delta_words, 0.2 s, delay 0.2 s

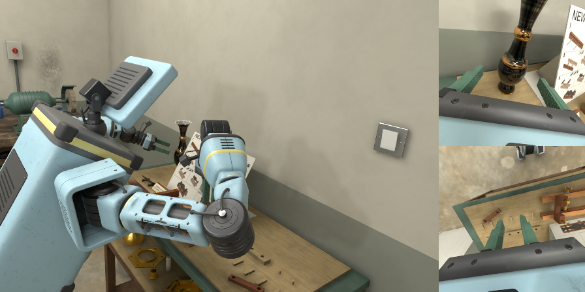R 4 451 884, 0 100 0, -60 0 80, 32. L -228 546 1622, 93 34 13, 14 0 -99, 110. Base. Camera 1487, 2 30 95, 100 -7 0

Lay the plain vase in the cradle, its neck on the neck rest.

R right 0 L right 7 down 2 tipaway 0 B500500500
